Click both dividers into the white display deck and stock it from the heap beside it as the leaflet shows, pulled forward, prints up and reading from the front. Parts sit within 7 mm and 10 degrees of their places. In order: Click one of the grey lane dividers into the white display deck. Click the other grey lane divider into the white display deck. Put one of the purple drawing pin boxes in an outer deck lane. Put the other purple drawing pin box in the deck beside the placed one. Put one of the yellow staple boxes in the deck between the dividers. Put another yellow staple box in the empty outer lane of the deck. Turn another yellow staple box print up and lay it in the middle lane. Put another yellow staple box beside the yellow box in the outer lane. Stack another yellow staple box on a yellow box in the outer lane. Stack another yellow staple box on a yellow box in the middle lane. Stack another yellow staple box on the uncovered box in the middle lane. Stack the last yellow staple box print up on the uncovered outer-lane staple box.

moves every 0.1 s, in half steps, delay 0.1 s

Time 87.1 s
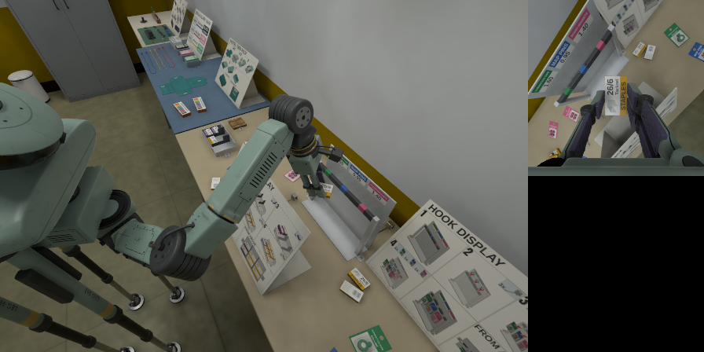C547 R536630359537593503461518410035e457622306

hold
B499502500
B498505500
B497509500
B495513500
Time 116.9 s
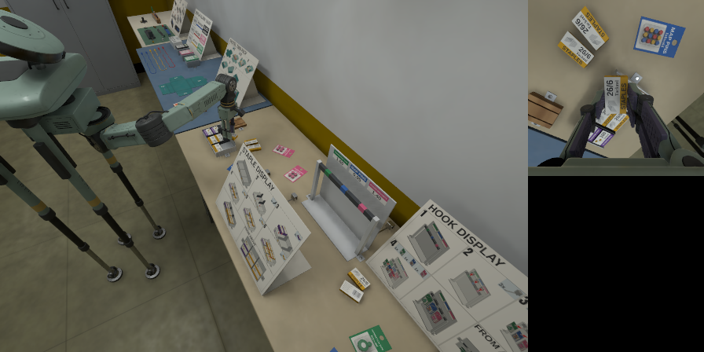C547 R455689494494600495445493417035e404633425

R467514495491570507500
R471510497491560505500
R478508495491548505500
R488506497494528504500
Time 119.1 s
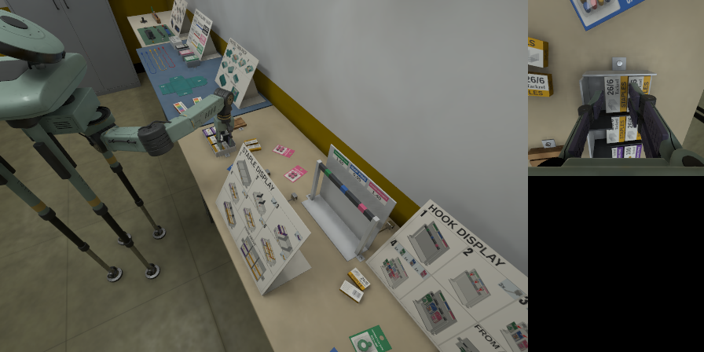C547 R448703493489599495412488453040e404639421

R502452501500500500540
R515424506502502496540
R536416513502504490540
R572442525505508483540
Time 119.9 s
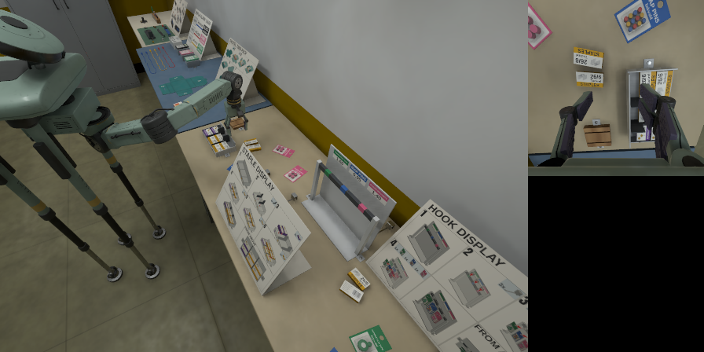C547 R468687501500600500408500461079e408634434

R553524519500506500500
R527514507500504500500
R510506502
hold
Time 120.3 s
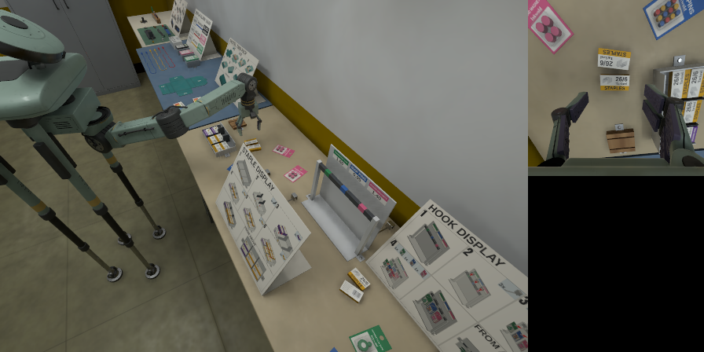C547 R480692505499600500406499466087e413639446

hold
R502520501
R502538501
R500556500
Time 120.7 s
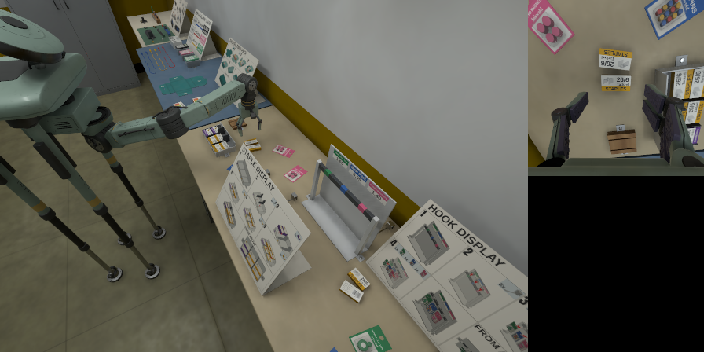C547 R480694505500600500406500466087e413641445

R501558498501502498500
R501552498
R500538500
R499520502
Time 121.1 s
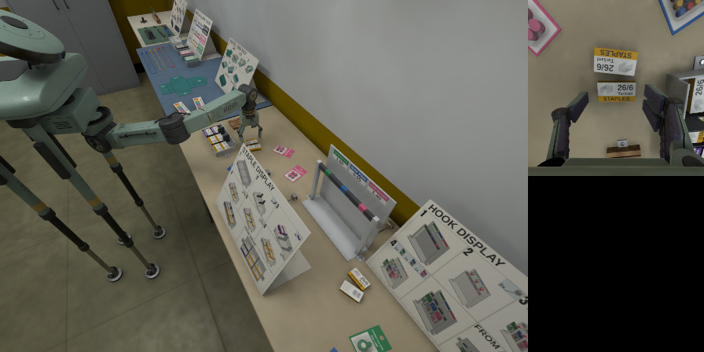C547 R480705505500600500406500467087e414645443

hold
hold
R500498500500500500460
R500500500500500500460
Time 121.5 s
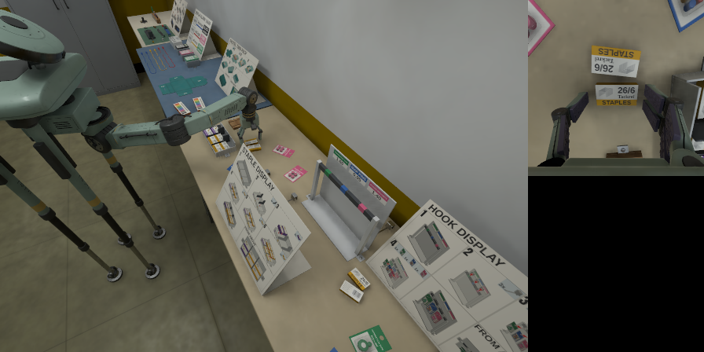C547 R480707505501600500406501467087e414646443

R500500500500500500460
R500500500500500500460
R500500500500500500460
R500500500500500500460
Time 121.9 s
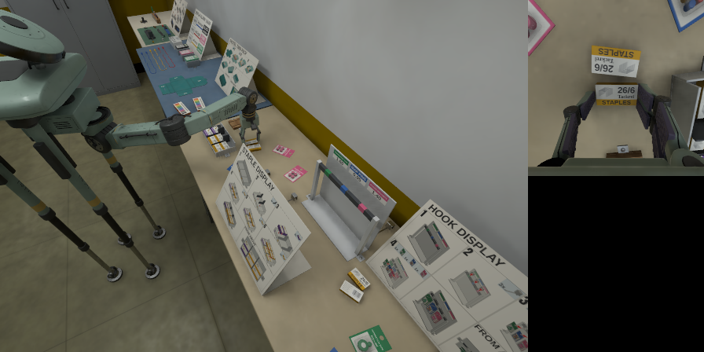C547 R480707505501600500406501467064e414646443

R500500500500500500490
R500500500500500500490
R500500500500500500490
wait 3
R500478500
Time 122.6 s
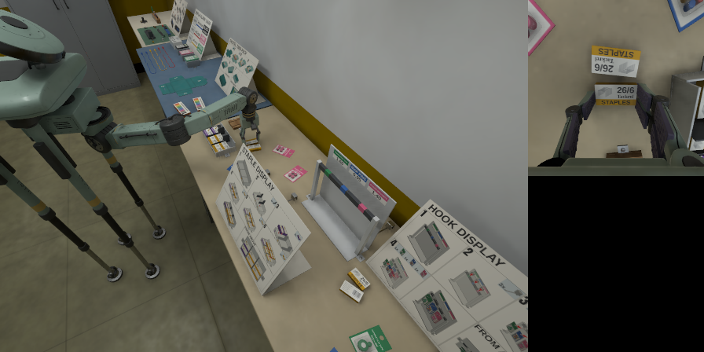C547 R480707505501600500406501467064e414646443

R498452499
R498424499500496500500
R492412499500490500500
R479422494500470496500
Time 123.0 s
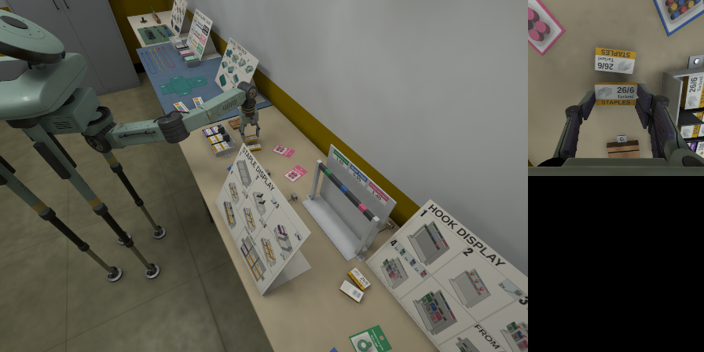C547 R480696505501600501406501465064e412639444

R464450487500450494500
R457474483499436493500
R455488484499430493500
R453496483499430493500e480504442
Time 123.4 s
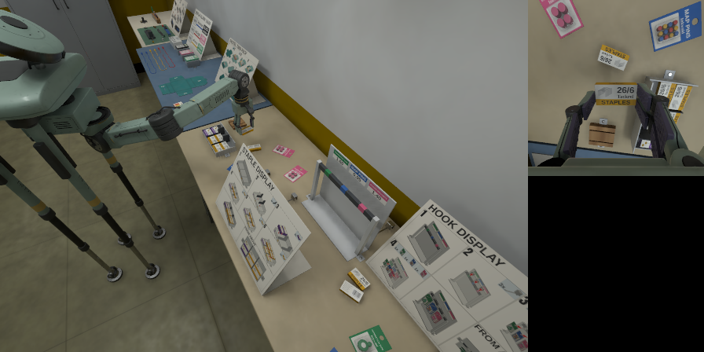C547 R474686503505600501422505438064e409635437

R451500482497430497500
R453504483496432498500
R453508483494432500500
R453510483492432503500
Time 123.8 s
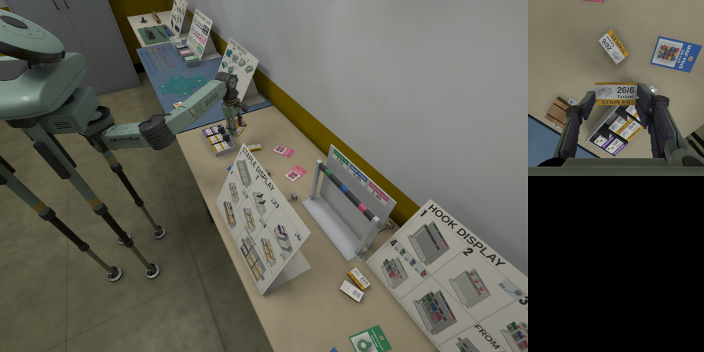C547 R462686499509600503469505405064e404636423

R453510483493432506500
R453514483495430507500
R453516483494432508500
R460514486496442509500
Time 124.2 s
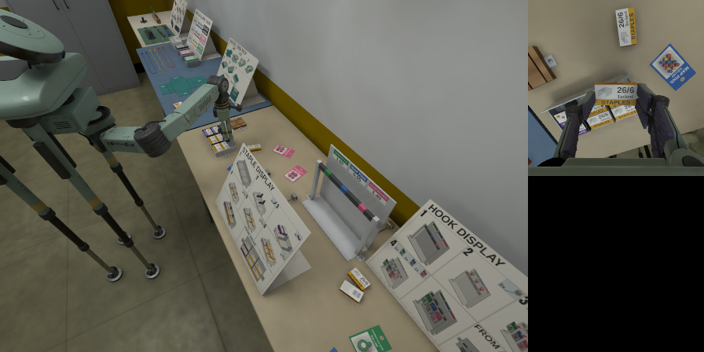C547 R452689495505600501520500402064e402639417

R468512489497452507500
R481508492498472504500
R493502497
hold
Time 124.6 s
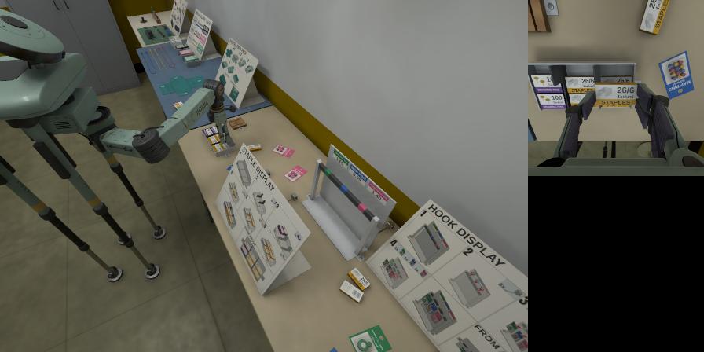C547 R446691492501600500547500412064e401641415

hold
R502514501
R502530501499502502500
R502538501
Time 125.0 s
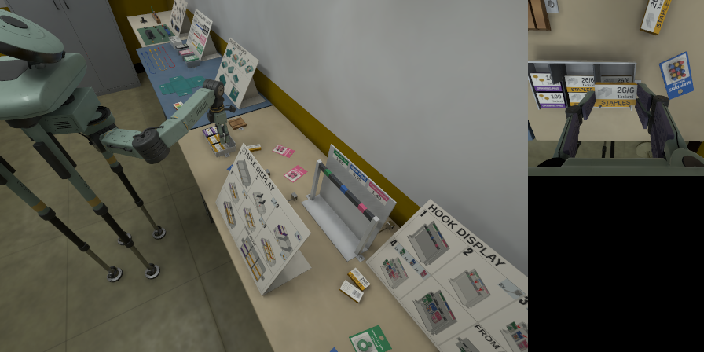C547 R447693493501600500547500412064e402643415

R500536500
R500530500
R500524500
R500512500
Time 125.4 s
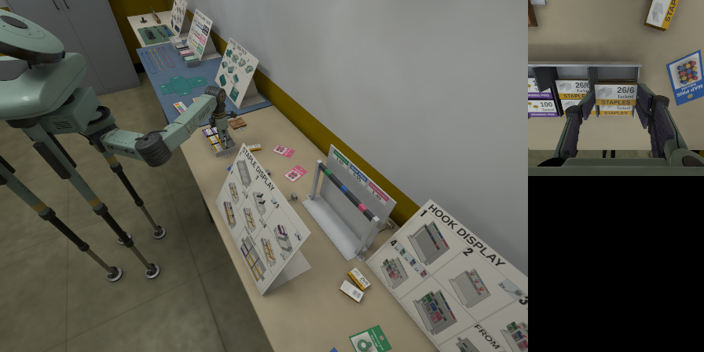C547 R447700493500600500546500411064e402646414

R500504500500500500510
R500500500500500500505
hold
hold
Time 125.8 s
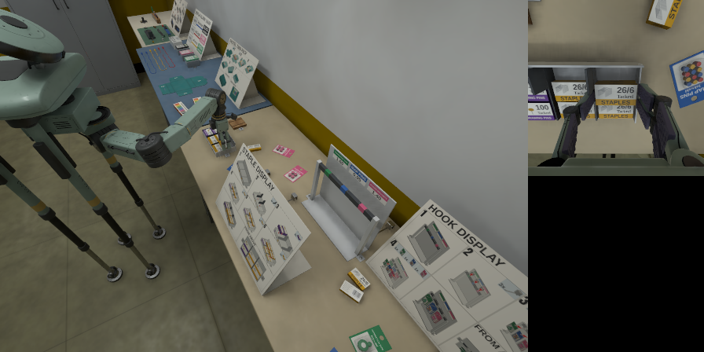C547 R447701493500600500546500411070e402646414

hold
hold
R500478500
R503454499501502498489
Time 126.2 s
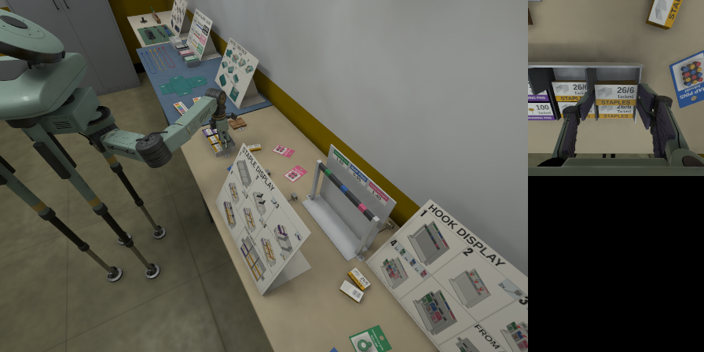C547 R447699493500600500546500411069e402645415

R524432499502504490500
R552426500505510483500
R587454499509518473500e501488509
R616486498512522466500e508508507
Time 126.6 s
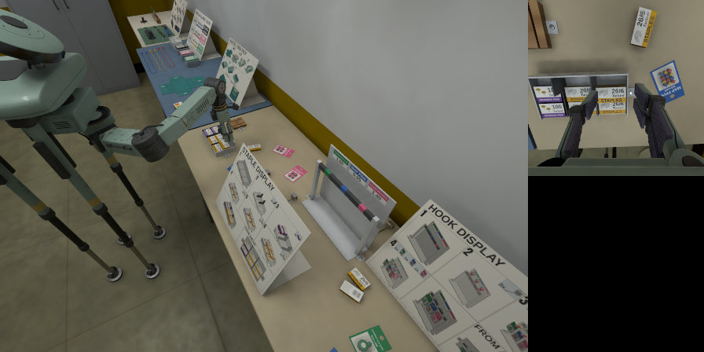C547 R458686493512599503539498408058e401640416

R620514497510522470500e513520510
R611524498511522474500
R585528498508516480500
R557522498505510487500
